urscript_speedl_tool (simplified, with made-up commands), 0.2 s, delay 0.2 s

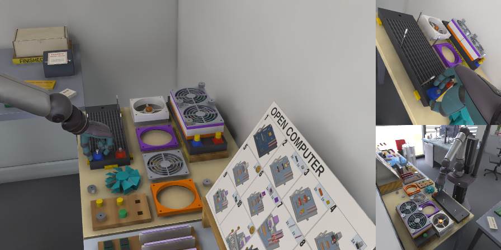R -253 799 1075, -1 100 0, 72 1 69, 34, tips 14 22 124, 23 70 126, 6 71 125, -10 41 66, -21 39 59. Base. Camera 848, 1 54 84, 100 -2 0

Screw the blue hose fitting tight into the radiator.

speedl(in_tool([0.002, 0.000, 0.003, 0.02, 0.01, -1.54]), a=5)
rq_move(166)
set_thumb([0.000, 0.000, 0.000])
set_index([0.000, 0.000, 0.000])
set_middle([0.000, 0.000, 0.000])
set_ring([0.000, 0.000, 0.000])
set_little([0.000, 0.000, 0.000])
set_base([0.000, 0.000, 0.00])
